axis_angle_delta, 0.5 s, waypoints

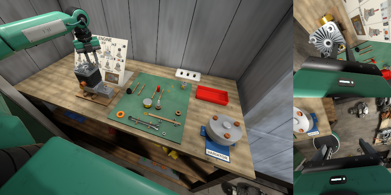R 397 -423 254, 0 0 -100, 0 -100 0, 110. L 558 513 212, 0 0 -100, 77 -63 0, 25. Base. Head 22 46. Camera 128 30 548, 64 26 -73, 37 -93 0

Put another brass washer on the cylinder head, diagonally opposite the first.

right position: 0.0 -0.1 0.0; rotation: 0.30 -0.95 0.04 0.1
left position: 0.1 -0.2 1.8; rotation: 0.08 0.33 -0.94 0.5; gripper: 2.7
base: 0.0 0.0 0.0
head: -0.1 0.0
